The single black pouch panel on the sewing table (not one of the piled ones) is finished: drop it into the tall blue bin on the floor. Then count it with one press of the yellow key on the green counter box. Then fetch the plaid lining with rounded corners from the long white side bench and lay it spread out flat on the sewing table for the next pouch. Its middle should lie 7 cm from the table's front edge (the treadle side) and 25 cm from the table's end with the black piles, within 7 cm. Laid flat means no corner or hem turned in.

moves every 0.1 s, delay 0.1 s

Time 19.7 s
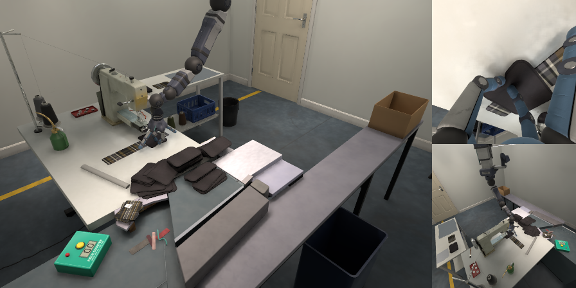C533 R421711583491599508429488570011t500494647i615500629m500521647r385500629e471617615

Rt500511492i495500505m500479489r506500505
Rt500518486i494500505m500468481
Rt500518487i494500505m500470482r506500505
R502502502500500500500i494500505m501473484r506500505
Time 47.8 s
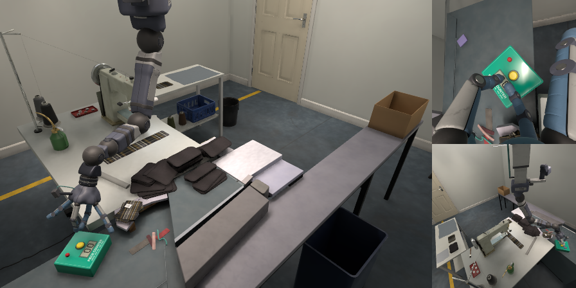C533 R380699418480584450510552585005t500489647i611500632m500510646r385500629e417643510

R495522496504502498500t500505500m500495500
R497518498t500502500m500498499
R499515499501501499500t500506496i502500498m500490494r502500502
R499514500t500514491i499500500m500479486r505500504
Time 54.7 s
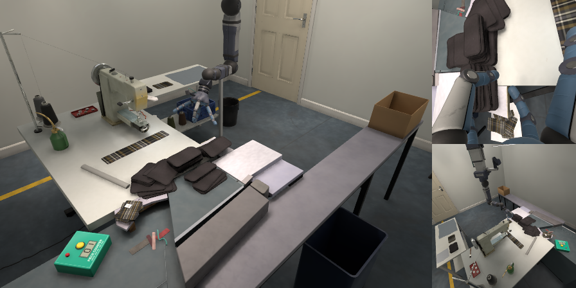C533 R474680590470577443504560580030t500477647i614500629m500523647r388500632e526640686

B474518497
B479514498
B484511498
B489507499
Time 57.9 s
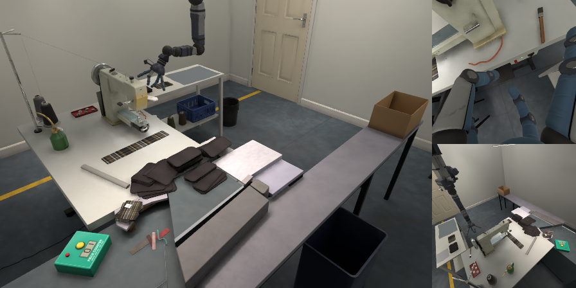C533 R389680713453577456530561574030t500477647i614500629m500523647r388500632e468640785

R492503510504498502500
R484506522509497504500
R477508534513495505500
R474510543516493506500
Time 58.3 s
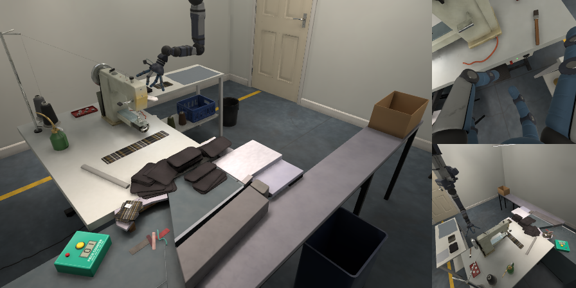C533 R385681719451578461525555580030t500477647i614500629m500523647r388500632e467640785

R473511552518492506500
R475512556519491505500
R478512559520490503500
R481511560520490501500
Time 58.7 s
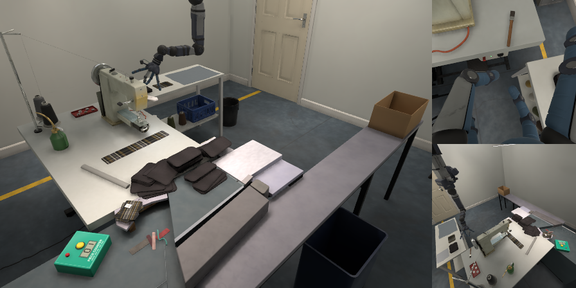C533 R374687742450583476510533594030t500477647i614500629m500523647r388500632e466640784

R486511562519490500500
R491511563519489499500
R496511564518488497500
R500511563517488496500
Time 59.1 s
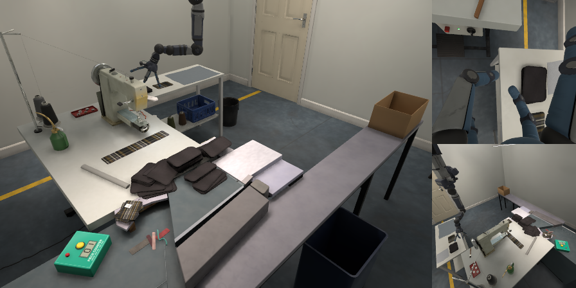C533 R369691769453588492493506600030t500477647i614500629m500523647r388500632e464640784

R504510563516488495500
R509510562516488493500
R513509561514487492500
R518509559513486492500
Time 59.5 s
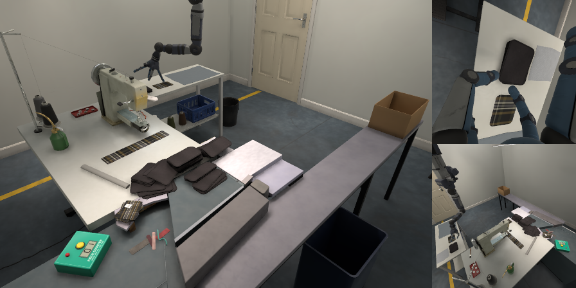C533 R371696795461592504474485595030t500477647i614500629m500523647r388500632e462640785

R522510558511486492500
R525509554510486491500
R526507549508487491500
R525506540506489492500
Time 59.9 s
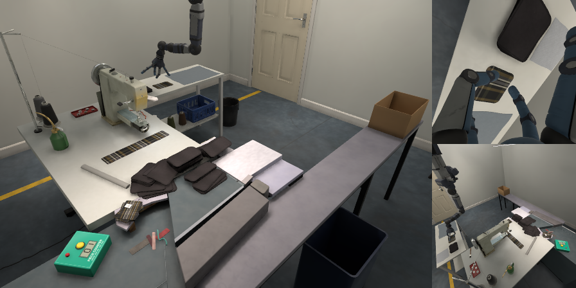C533 R381700819471595511452476584030t500477647i614500629m500523647r388500632e461640787

R521505531505492493500
R516503521503494495500
R509501511
R503501505501499499500
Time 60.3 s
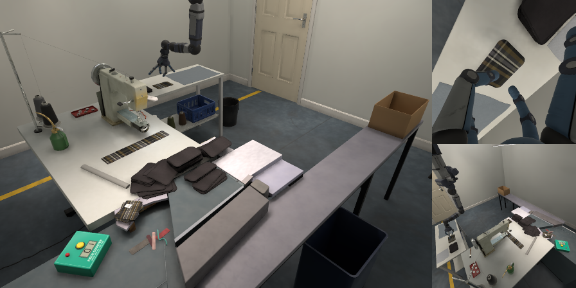C533 R390702831478597513441476577030t500477647i614500629m500523647r388500632e461640788

R500500500
hold
hold
R497508503499500498500
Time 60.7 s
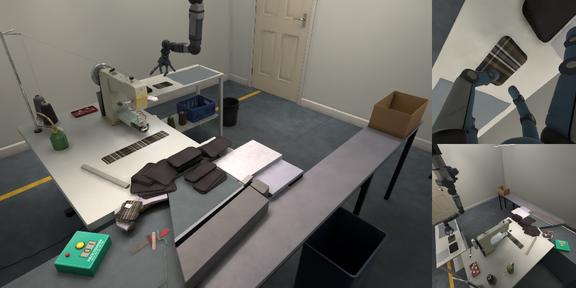C533 R390702832478597514440476577030t500477647i614500629m500523647r388500632e461640788

R494517507497499495500
R491523510496499493500
R492527511495499491500
R493526510494498490500
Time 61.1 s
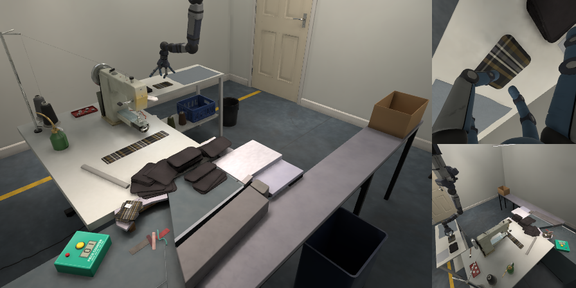C533 R388710834486599509438484577030t500477647i614500629m500523647r388500632e450638794

R495522510495498491500
R498518506496499493500
R499515503497499495500
R500512502
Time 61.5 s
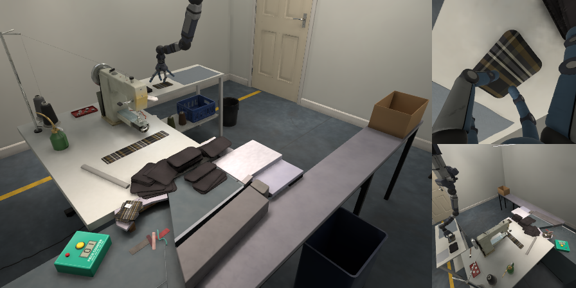C533 R386719838498600502435497576030t500477647i614500629m500523647r388500632e439634802

R500510501499500499500
R501510500499500499500
R499510501
R500510500
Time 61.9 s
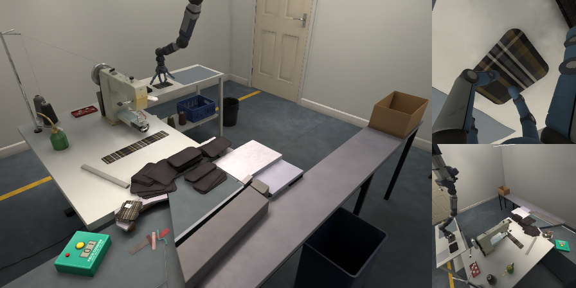C533 R386725838500600500435500576030t500477647i614500629m500523647r388500632e436632805

R501509499
R501505499
Rm500501500
R502503499
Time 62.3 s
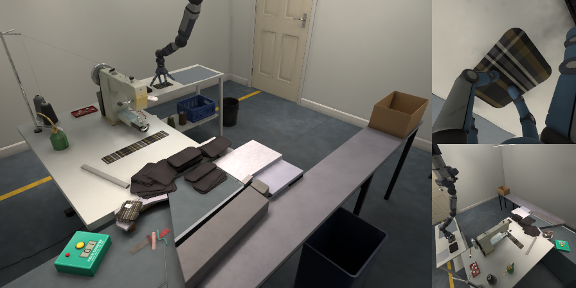C533 R386726838500600500435500576029t500478646i614500629m500522646r388500632e435631805

hold
Rt500500501m500500501
Rt500504501m500496501
hold
Rt500504500m500495500
Rt500504500m500495500
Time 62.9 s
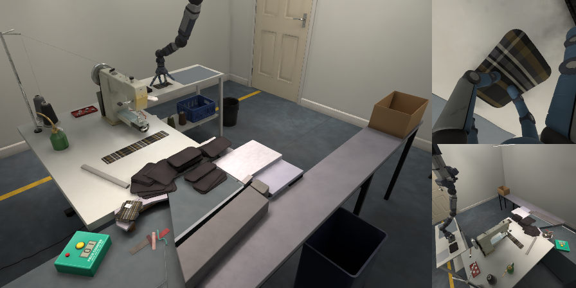C533 R386726838500600500435500576020t500482646i614500629m500518646r388500632e435631805

Rt500504500m500496500
Rt500503501m500496501
Rt500503501m500496501
Rt500503501m500496501
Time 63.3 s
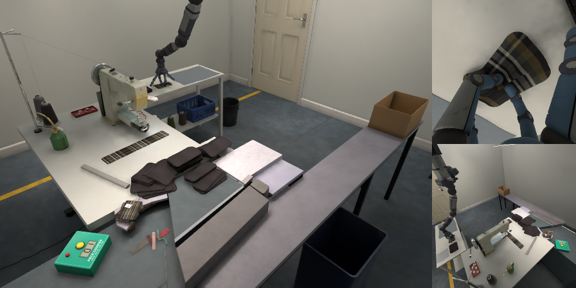C533 R386726838500600500435500576008t500488646i614500629m500512646r388500632e435631805

Rt500504500m500496500
Rt500504500m500496500
Rt500504501m500496501
Rt500499501
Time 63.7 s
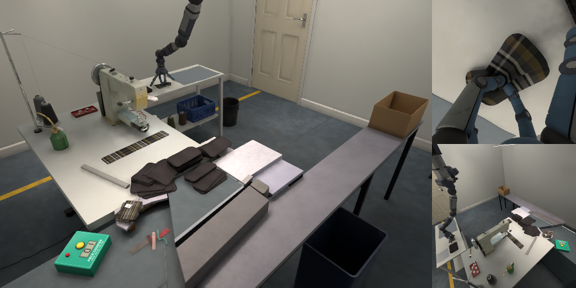C533 R386726838500600500435500576000t500492647i614500629m500508647r388500632e435631805

Rt500505497i499500501m500492496r498500498
Rt500515491i496500503m500480487r501500500
Rt500523485i494500505m500470477r503500503
Rt500524484i494500505m500468475r505500504
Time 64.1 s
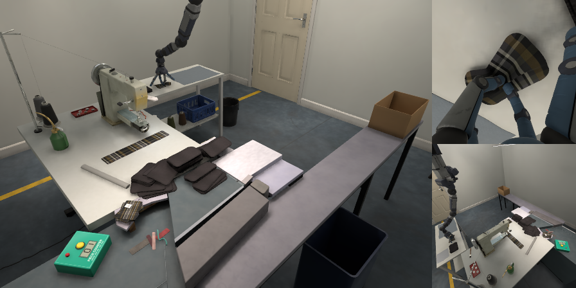C533 R386726838500600500435500576000t500492647i611500632m500507647r392500635e435631805

R501499499i494500505r505500504
R501493499i493500505r505500504
R500485499i493500504r504500503
R498480497500499500500i493500504r503500502
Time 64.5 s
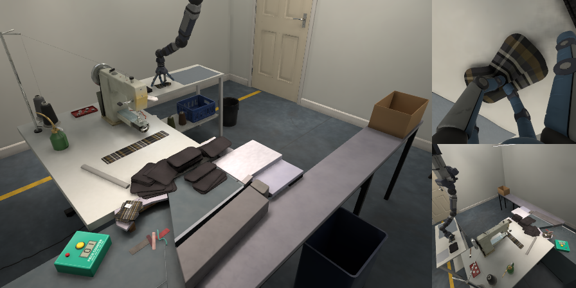C533 R386724838500600500435500576000t500493647i604500637m500507647r396500638e437633804

R493480489501496502500i493500504
R487481479503492504500i494500504
R482481465504487507500i494500503r501500501
R478481454505483510500i494500503r502500501
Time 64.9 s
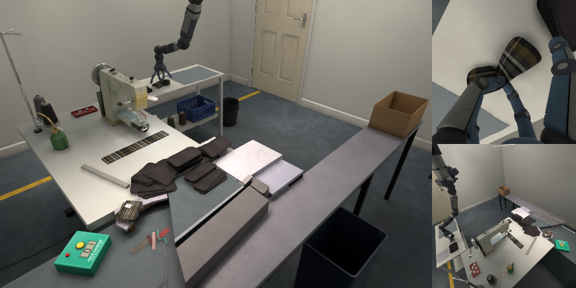C533 R382715832495600503429495570000t500493647i596500642m500507647r399500640e442636797

R481480448505481511500i494500503r501500501
R484478445504480511500
R489475445503481511500r497500498
R494473445503481512500
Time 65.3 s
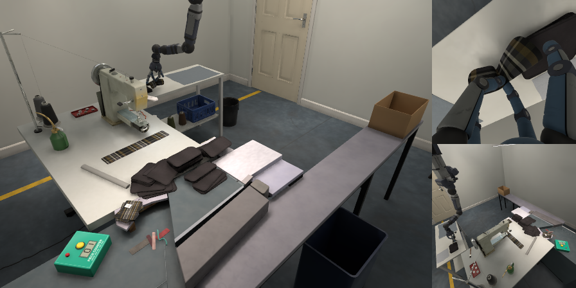C533 R374706809478597506414478546000t500493646i590500645m500507647r402500642e453639787

R500472445502481512500
R504471447501482511500
R506472453501484510500
R508475460500486509500
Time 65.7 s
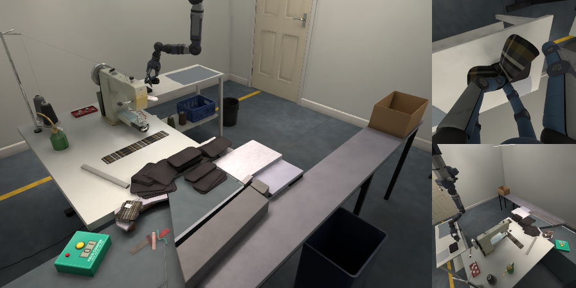C533 R374693787462592501410462521000t500493646i589500645m500506646r401500642e466640784

R508480469500489507500
R507485479500493505500
R503492488
R501498495
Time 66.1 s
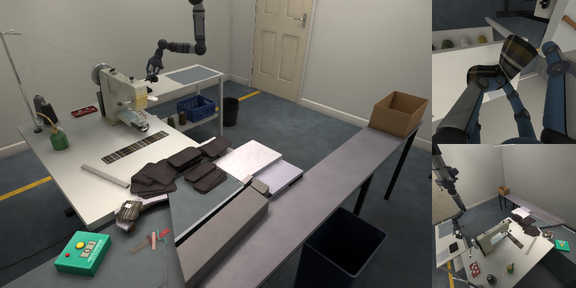C533 R377685775453588496412454509000t500493646i589500645m500506646r401500642e472640785

R500500498500499500500
hold
hold
hold
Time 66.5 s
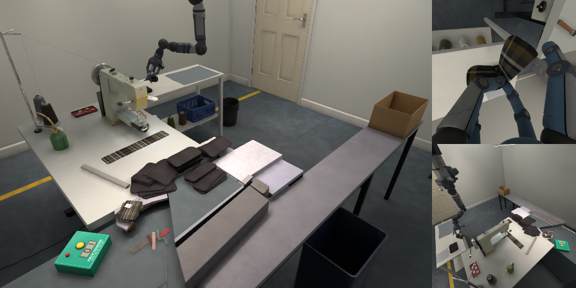C533 R377685775453588495412454508000t500493646i589500645m500506646r401500642e472640785

hold
B501501501
B505503503
B511507508
B519512513
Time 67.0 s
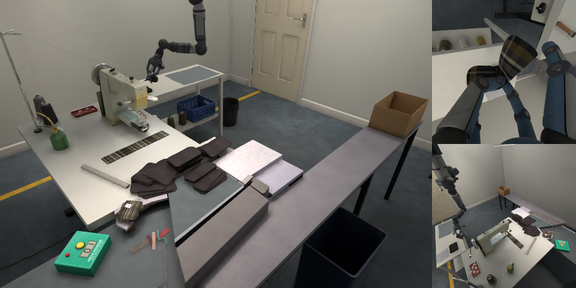C533 R377685770453588495412454507000t500493646i589500645m500506646r401500642e472640782

B526517518
B532522523
B538526527
B543529531
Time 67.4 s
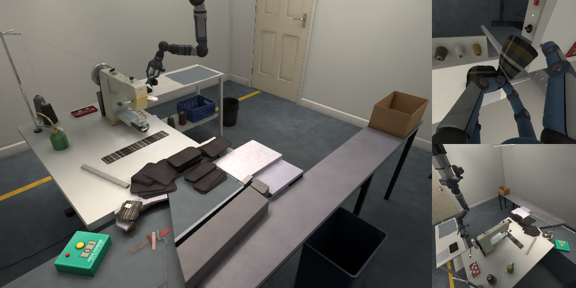C533 R382685750454588492411454501000t500493646i589500645m500506646r401500642e476640767

B548532534
B552535537
B555538539
B556539541
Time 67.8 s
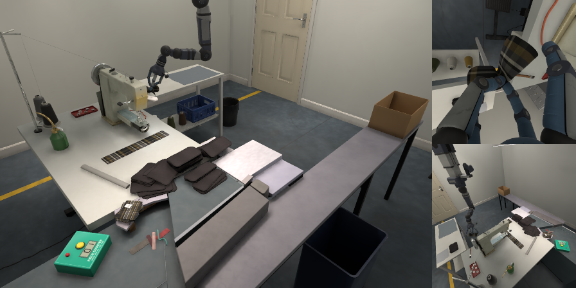C533 R392685715455588487412454492000t500493646i589500645m500506646r401500642e484640742

B558540542
B558540542
B558540542
B557539541
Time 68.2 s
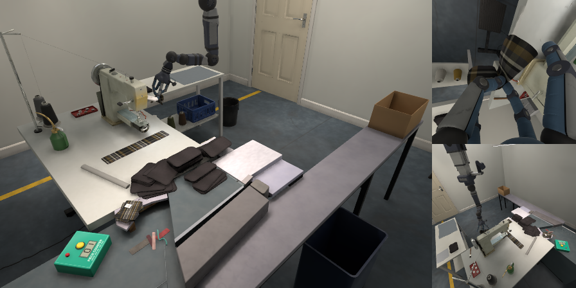C533 R409685677457588481414454480000t500493646i589500645m500506646r401500642e496640715

B555538540
B552536537
B548533535
B544529532
